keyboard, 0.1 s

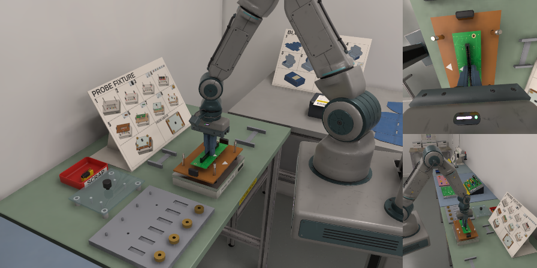R 28 629 1027, 0 100 0, -88 0 48, 7. Base. Camera 725, 0 48 88, 100 0 0

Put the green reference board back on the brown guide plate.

> f3 x7
